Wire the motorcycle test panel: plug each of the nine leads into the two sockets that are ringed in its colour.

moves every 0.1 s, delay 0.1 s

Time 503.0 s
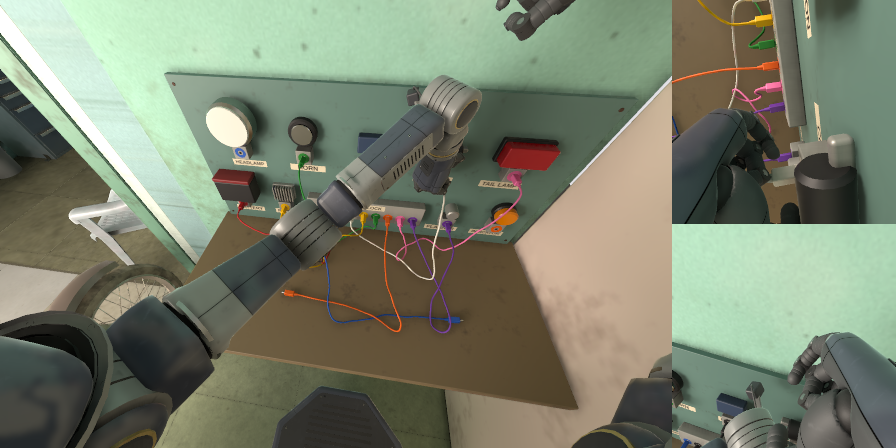C550 R548516342451584524515481597024t516519606i516574608m506543574r490540566l478539560e607544284 L565592366575553540554416509027t515483607i516425607m506457574r490460566l479461560e487580310

L491501495t503501499
L489499488t504500499
L487497480500501500500t501499500
L486496472501503501500t499498500
L489497465503507501500
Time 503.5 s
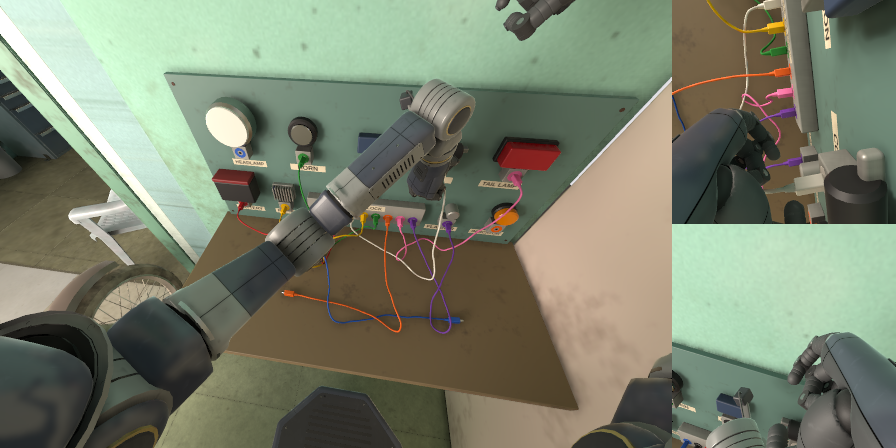C550 R548516342451584524515481597024t516519606i516574608m506543574r490540566l478539560e607544284 L560591360575553540554417509026t519483606i516425608m506457574r490460566l479461560e484584310

L494500459505513501500t498498500
L500504456507518502500e491519495
L506508454508521503500e492516495
L511513455509523504500
L513517457510524505500
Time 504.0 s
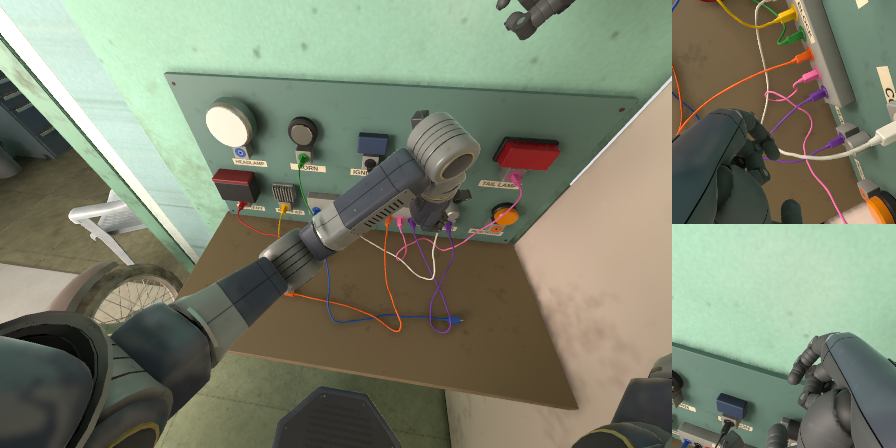C550 R548516342451584524515481597024t516519606i516574608m506543574r490540566l478539560e607544284 L560594337582552523556419482024t516481607i516425608m506457574r490460566l479461560e480595307

L515521461510523507500
L517524465511522508500
L519527468511522509500
L520530471512522509500e504502496
L521533475512521509500e505500497
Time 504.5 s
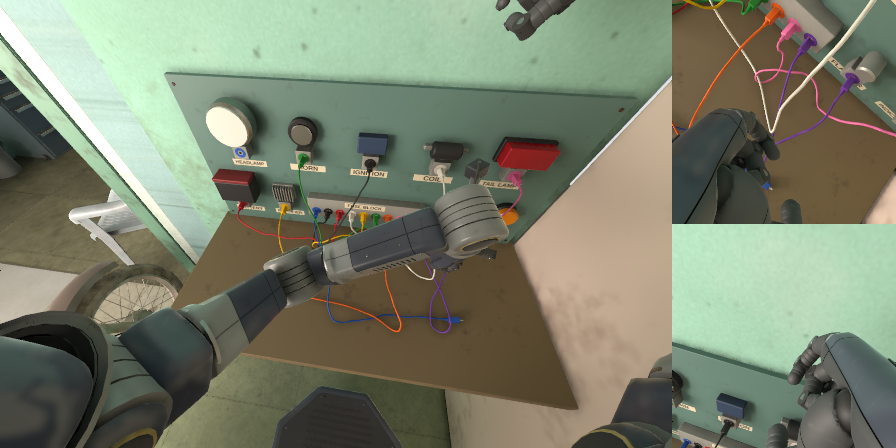C550 R548516342451584524515481597024t516519606i516574608m506543574r490540566l478539560e607544284 L570607317578562499551435444024t516481607i516425608m506457574r490460566l479461560e480601303

L522535478512521509500
L524536481512521509500
L525538483512521509500
L525539485513520508500
L524539488514520507500e513498493
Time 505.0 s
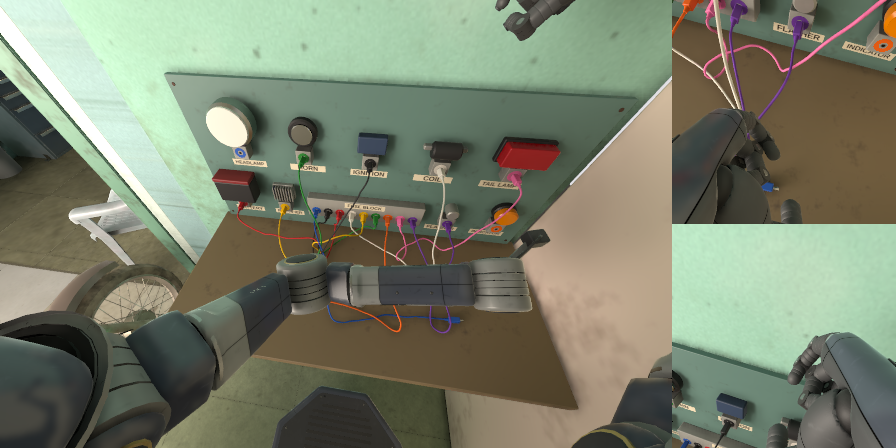C550 R548516342451584524516481597024t516519606i516574608m506543574r490540566l478539560e607544284 L583628306563577487531459414024t516481607i516425608m506457574r490460566l479461560e485601300

L523538490516519505500e511498493
L521538493518518503500e509501491
L516538494518517501500
L510536496516515500500
L502531499513512500500
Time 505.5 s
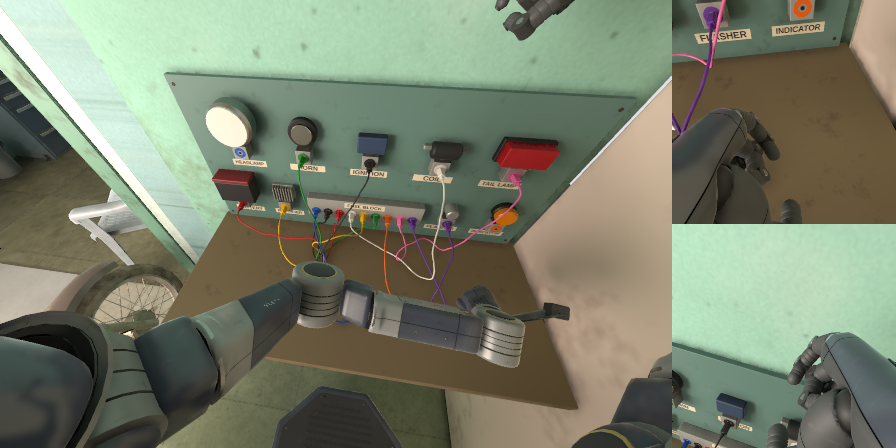C550 R548516342451584524515481597024t516519606i516574608m506543574r490540566l478539560e607544284 L594650302552585492501490400024t516481607i516425608m506457574r490460566l479461560e490602295

L493525502510509500500
L485516503506505500500
L479508502e480508508
L475503503e478507509
L474501503e476508508
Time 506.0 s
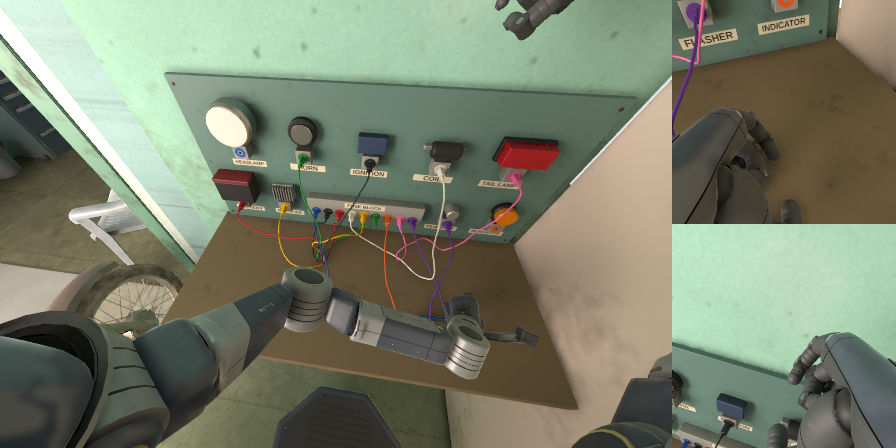C550 R548516343451584524516481597024t516519606i516574608m506543574r490540566l478539560e607544284 L588660303551586497489503401024t516481607i516425608m506457574r490460566l479461560e484607295

L474500503e475508507
L475499503e475508505
L477499502e477507504
L479499502e479505503
L484499502
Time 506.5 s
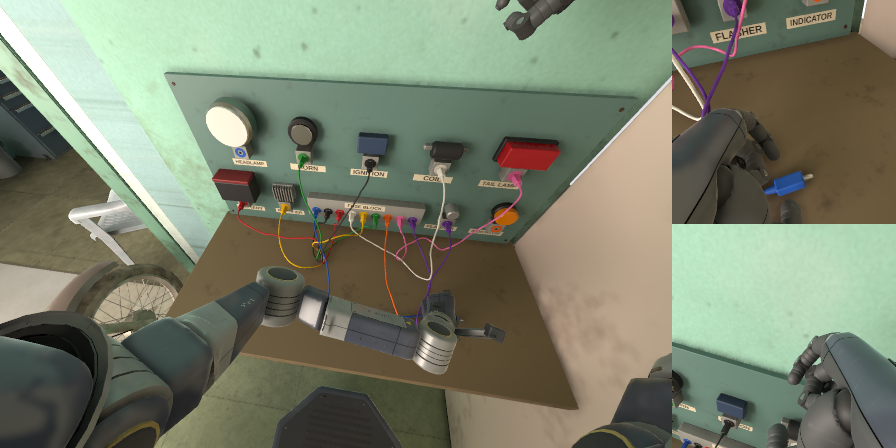C550 R548516342451584524515481597024t516519606i516574608m506543574r490540566l478539560e607544284 L575660304551586497489503401024t516481607i516425608m506457574r490460566l479461560e471611298

L489499501
L493500499
hold
hold
hold
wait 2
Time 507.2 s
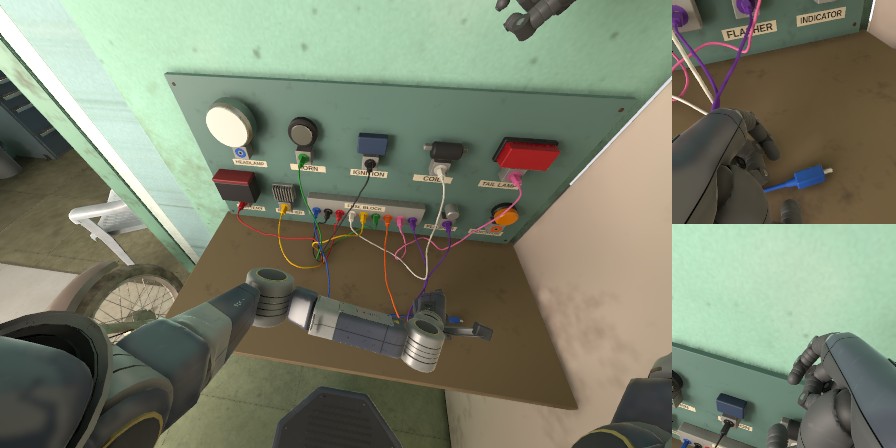C550 R548516342451584524516481597024t516519606i516574608m506543574r490540566l478539560e607544284 L571660305551586497489503401024t516481607i516425608m506457574r490460566l479461560e466613299

L499499501
hold
hold
L500500499500501500500i500501500
L504500499500502499500t501496500i501505500
L509501499500504499500
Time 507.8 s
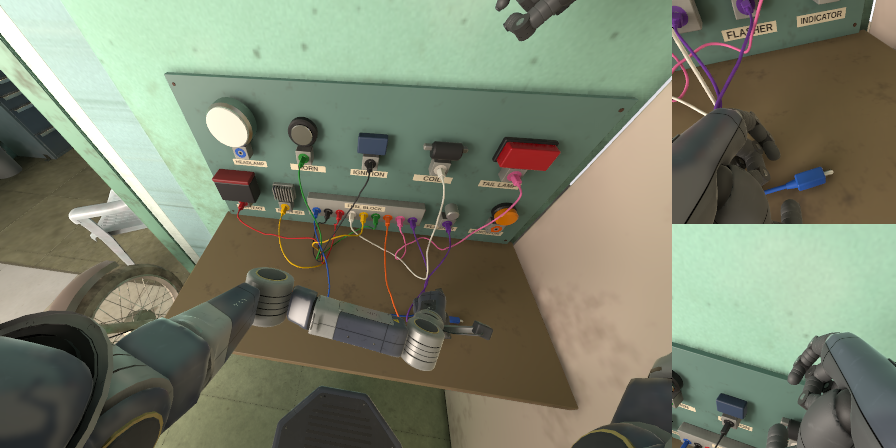C550 R548516342451584524515481597024t516519606i516574608m506543574r490540566l478539560e607544284 L571660306551586496489502401024t516480607i516425608m506457574r490460566l479461560e466613299

L509505499t500497500i500505500
L506508498501502500500i500505500
L503508498t500497500i500505500
L501507498500501500500i501505500
Lt501497500i501505500
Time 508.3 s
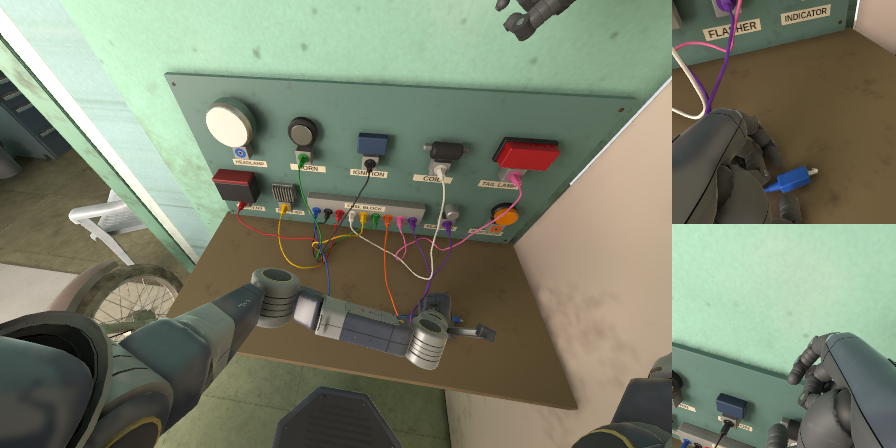C550 R548516342451584524516481597024t516519606i516574608m506543574r490540566l478539560e607544284 L575663305551586495485503401016t517476607i517433608m506457574r490460566l479461560e468612298

Lt500497500i500505500
Lt500496500i500505500
R499500499 Lt500496500i501505500
Lt500496500i501505500
Lt500496500i501505500
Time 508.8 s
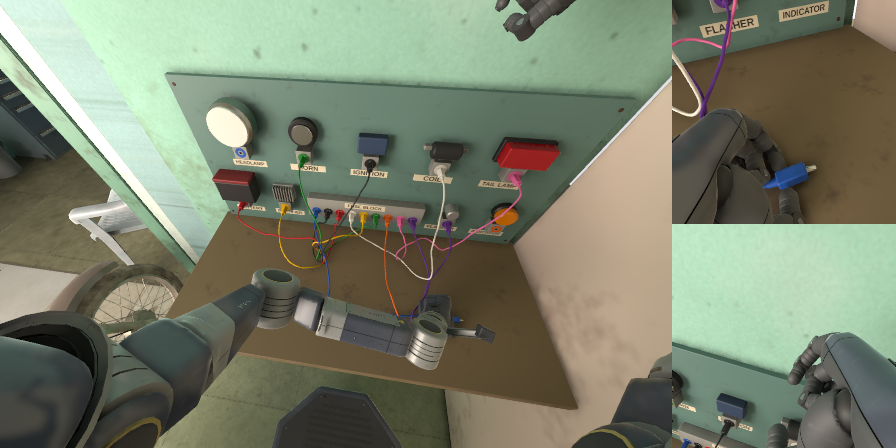C550 R548516342451584524515481597024t516519606i516574608m506543574r490540566l478539560e607544284 L576664305551586494484503401007t518471606i518440608m506457574r490460566l479461560e469613298

Lt499496500i500505500
Lt500496498i501505497
Lt501483491i503516489m500500497r500500497l500500498
Lt503473482i506525479l501500497
Lt502475484i505524481m500500497r500500497
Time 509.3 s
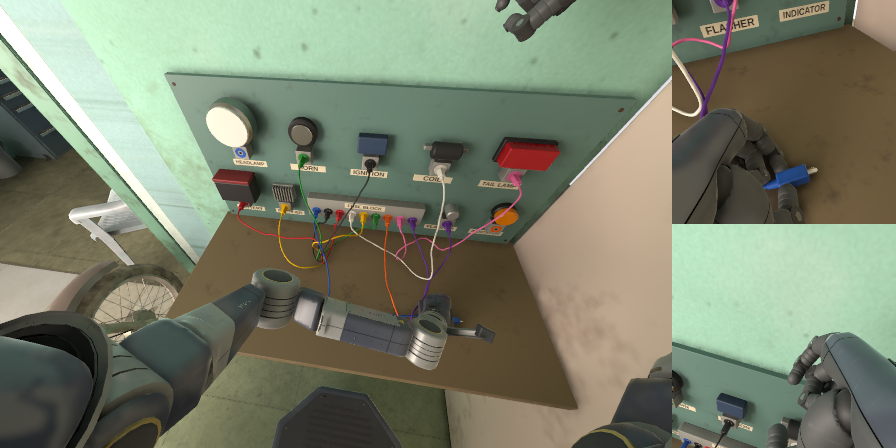C550 R548516342451584524515481597024t516519606i516574608m506543574r490540566l478539560e607544284 L575664305551586494484503401002t519467606i519444608m506457574r490460566l479461559e469613298

Lm500500497r500500497l501499497
Lt503472481i506527478m500500497r500500497
Lt503470477i507529474m500500497r500500497l500500498
Lm500500497r500500497l500500498
L499499499m500500497l500500498
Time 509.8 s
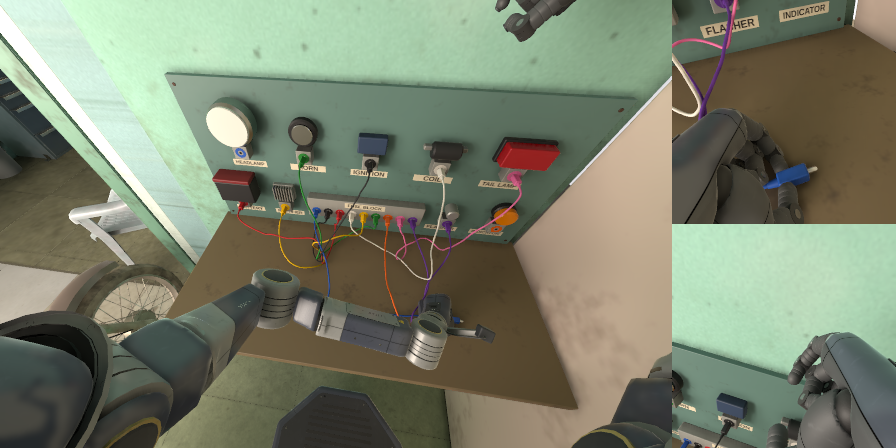C550 R548516342451584524515481597024t516519606i516574608m506543574r490540566l478539560e607544284 L575664305551586494484503401001t519466607i519443609m506457569r490460561l479460555e469613298

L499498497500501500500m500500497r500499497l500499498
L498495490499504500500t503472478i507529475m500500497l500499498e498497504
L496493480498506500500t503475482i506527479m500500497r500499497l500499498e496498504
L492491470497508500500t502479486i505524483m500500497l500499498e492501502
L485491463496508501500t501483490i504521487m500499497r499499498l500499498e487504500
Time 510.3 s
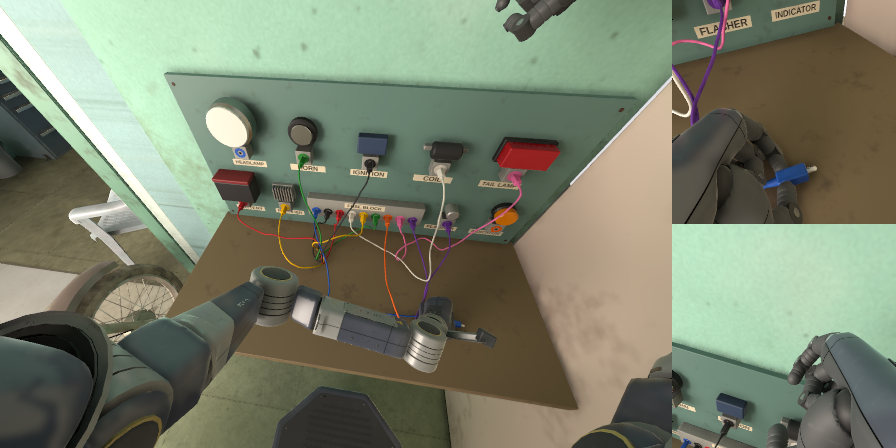C550 R548516342451584524516481597024t516519606i516574608m506543574r490540566l478539560e607544284 L575663301551586491479502402001t518465607i518442609m506457564r490459557l478459552e467612299

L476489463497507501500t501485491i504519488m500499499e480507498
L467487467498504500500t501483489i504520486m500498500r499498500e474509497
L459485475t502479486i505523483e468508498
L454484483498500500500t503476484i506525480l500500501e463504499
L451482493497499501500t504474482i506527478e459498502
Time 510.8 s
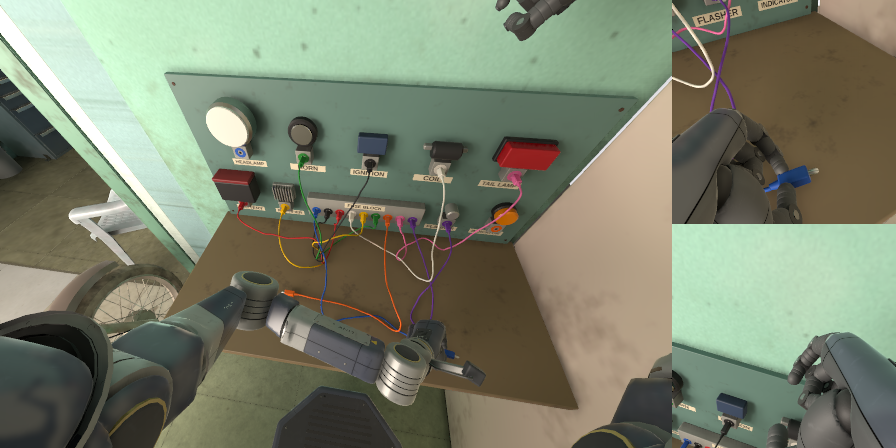C550 R548516342451584524516481597024t516519606i516574608m506543574r490540566l478539560e607544284 L560656283549585482470497405002t517466607i518443610m506455562r490457555l478458550e455616298

L451481502497499501500t505471479i507529474e456492505
L451481510497499502500t506469476i508531471e454484509
L452481516497499502500e452477510
L454480522497499501500e448470509
L456480525497498501500i508532470e448466506
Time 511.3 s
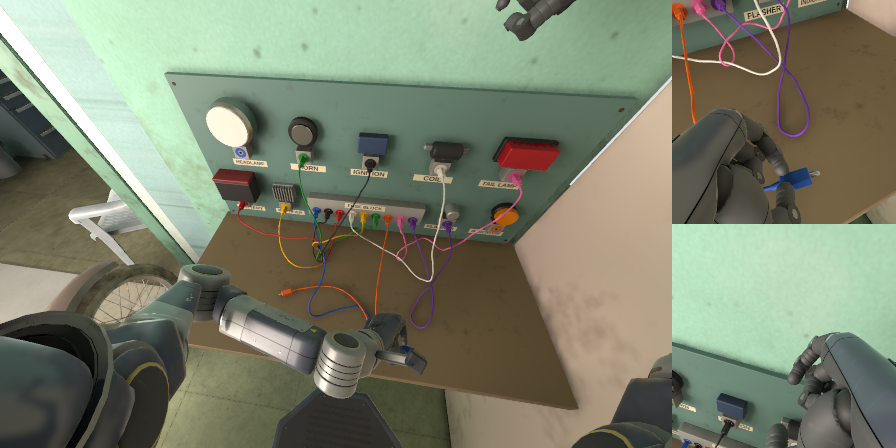C550 R549516342451584524515481597024t516519606i516574608m506543574r490540566l478539560e607544284 L535646285548585478472491404001t517465607i518443611m506454562r489457556l478458551e431610301

L457479528497498502500e449461502
L459479530497499502500t505472478i508531472e451457498
L461478531497498501500t505475481i507529475e454456492
L463477531498495501500t504478485i506527479m500500499r500499498l500499499e459457489
L463476531499491501500t503482488i505523483e465462484
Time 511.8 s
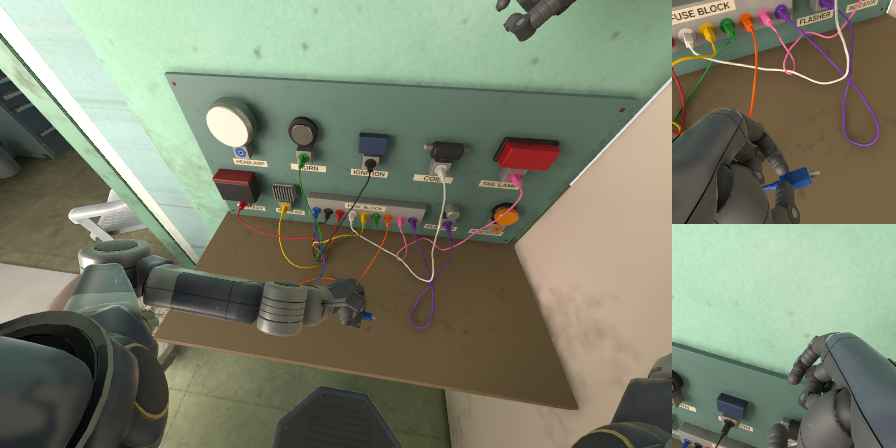C550 R549516342451584524516481597024t516519606i516574608m506543574r490540566l478539560e607544284 L512635300547584475475485404001t516465607i518442611m506454562r489457556l478458551e404590300

L464476531499487501500t503485491i504520487e470470481
L464475530500482500500r500501500e476478479
L464475529501478500500e481485480
L464474528501477501500t503482489i504520485m500500501r500500501l501501501e485488483
L464474528501476501500t503479486i505522482r500500501e488487487
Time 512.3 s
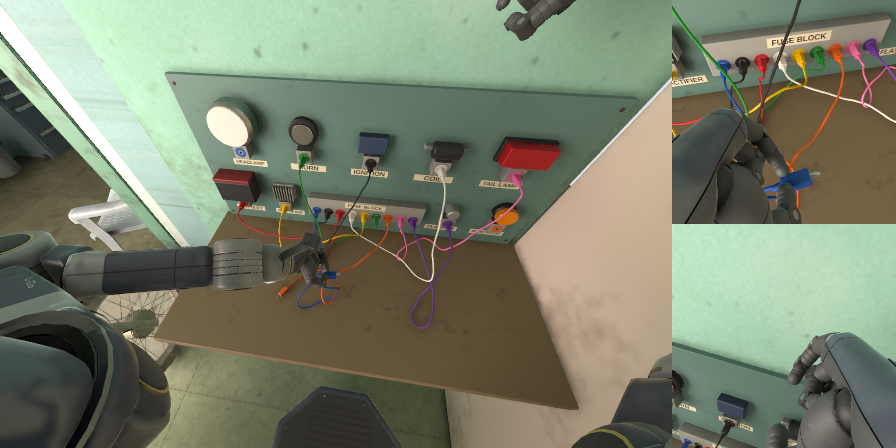C550 R549516342451584524515481597024t516519606i516574608m506543574r490540566l478539560e607544284 L493621318552585488503484401002t517466607i518444611m506454561r490457555l477457550e389575289

L464475527501476501500t504476484i506524480e491488490
L463476526502476501500t504473481i506527477e492488491
L462476526502476501500t505471478i507528474e494487493
L461477526501477500500t506469475i508530470e496486493
L460480526501477500500e495488493
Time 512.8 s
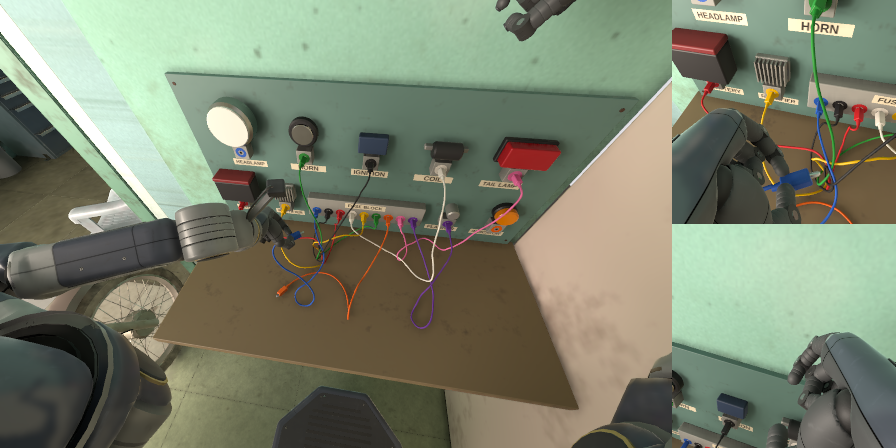C550 R549516342451584524515481597024t516519606i516574608m506543574r490540566l478539560e607544284 L472608334550585514546487412002t516466607i518444611m506454562r490457556l478458551e383568283

L460482526502477501500t505471477i507530472e496489496
L460483526503478504500t505475482i507528476m500500499r500499499l500499499e501488503
L460485526503477506500t504479486i506525480m500500498r500499498e504486509
L463487526504476508500t503483490i504522484e507484516
L466489528505476510500t503484490i505521485m500500499r500500499e514484524
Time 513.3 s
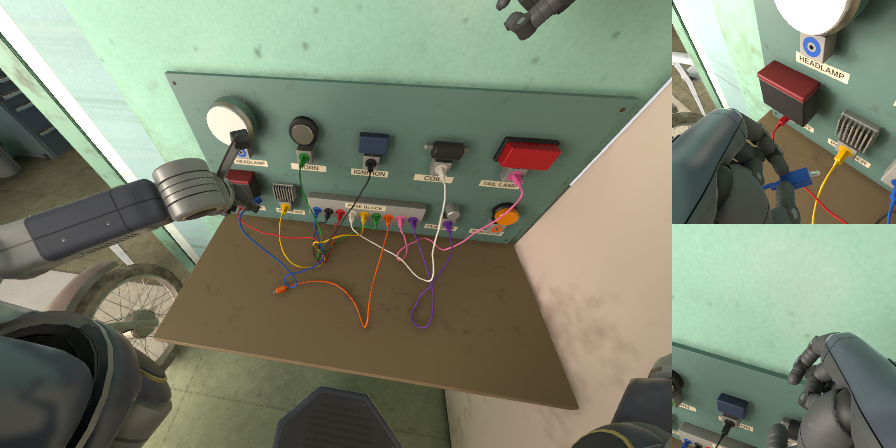C550 R549516342452584524515481597024t516519606i516574608m506543574r490540566l478539560e607544284 L450598349536586536579492439001t517465607i518443611m506454561r490456555l477457550e383561282

L473491530505477512500t503481488i505522483m500500501l501501501e520486532
L480493531505478512500t504478485i506524481m500500502r500500501e525489536
L488494529504482510500t504475482i506526478e526490533
L494496525503487507500t504472479i507528475e524495527
L498497517502492504500t504472480e517497518
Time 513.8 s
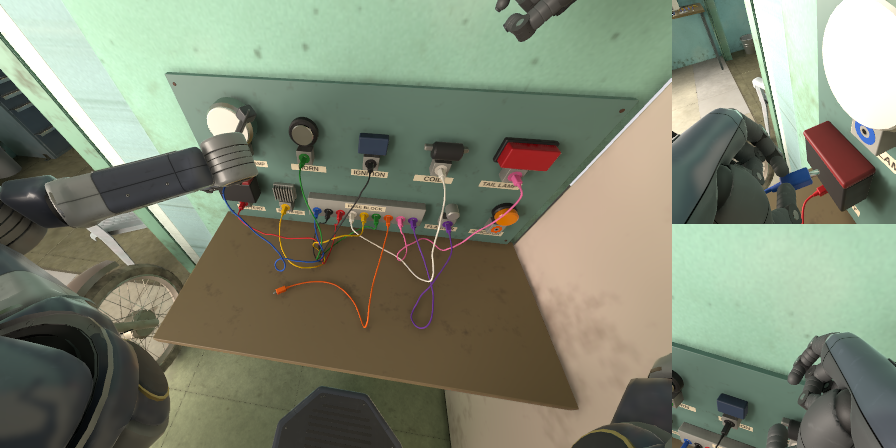C550 R549516342452584524516481597024t516519606i516574608m506543574r490540566l478539560e607544284 L435594366501586551596513476002t517466607i518444611m506454562r490456555l478458550e393554297

L500499510t504476484i506525480m500500499r500500499l500499499
L501499504501499501500t504481488i505522484
Lt503484490i504519486
Li504519487
Lm500500501r500500501l501501501
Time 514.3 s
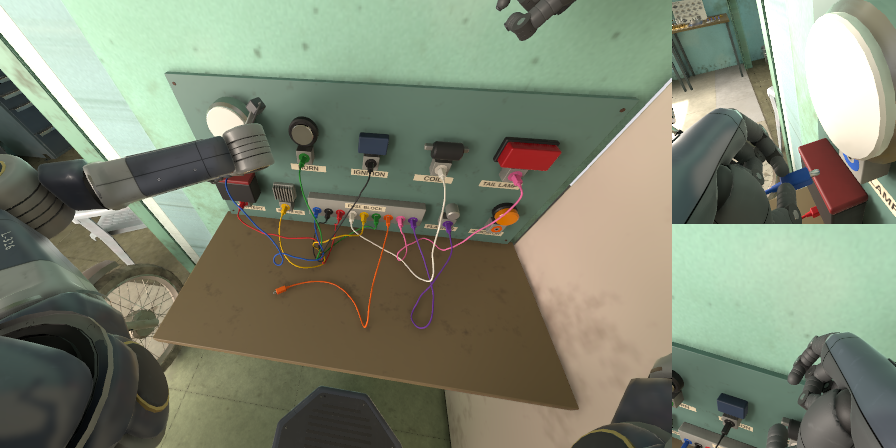C550 R549516342452584524515481597024t516519606i516574608m506543574r490540566l478539560e607544284 L434593372493585552597517484002t517466607i518444611m506454561r490456555l478457550e397553302

hold
hold
L500500498
L501500498
hold
hold
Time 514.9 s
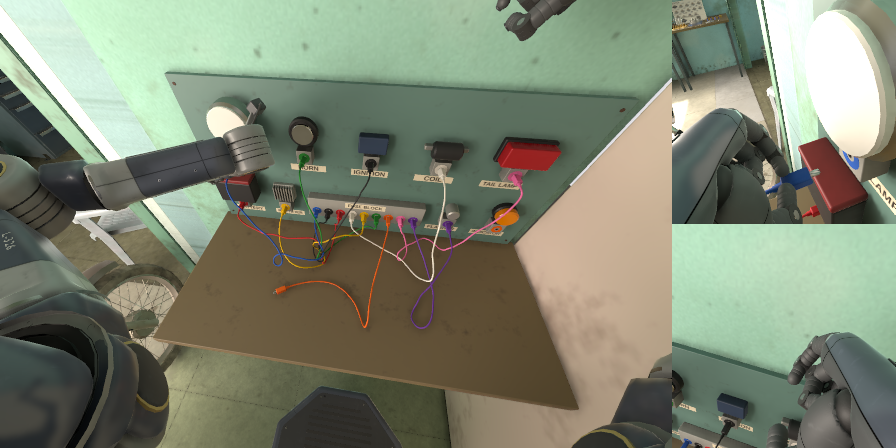C550 R549516342452584524515481597024t516519606i516574608m506543574r490540566l478539560e607544284 L434594372494585552597517484002t517467607i518444611m506454562r490456556l478458550e397553302

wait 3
L499501494499501500500
L498504489
L495509482498502499500
L493515476497502498500
L491521472497503498500e484509482
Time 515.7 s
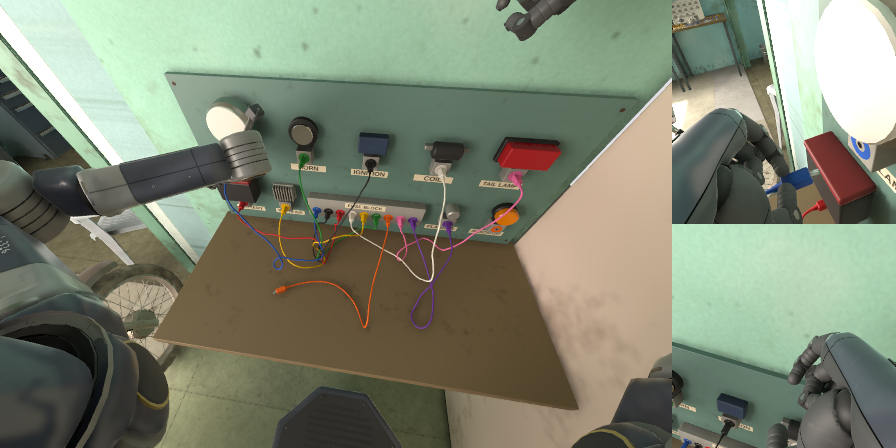C550 R549516342451584524515481597024t516519606i516574608m506543574r490540566l478539560e607544284 L433596368495586551597516482002t517467607i518444611m506454562r490456556l478458550e395554299

L489526471497504499500e483509479
L488530473496504499500e483511478
Re499499501 L487533476496503499500e485513478
L487535479496503498500e487513478
L488536482496504498500e488513478
